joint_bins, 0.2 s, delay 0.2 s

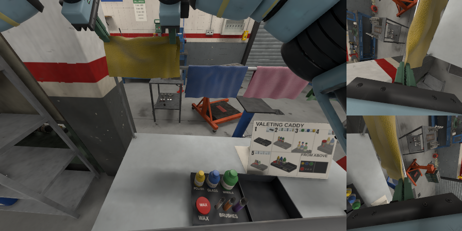R joints 129 6 -80 65 -105 98 -28, 555 -28 1420, 66 -8 -75, 74 -8 67, 3. L joints 124 30 -72 75 77 -93 128, 582 198 1423, 66 -7 -75, -74 7 -67, 3. Torso joints 517. Base. Camera 99 -5 1454, 79 -4 -62, -5 -100 0

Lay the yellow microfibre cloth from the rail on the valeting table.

127 127 127 125 128 127 126 8 127 126 127 124 127 129 126 8 128 100 144 122
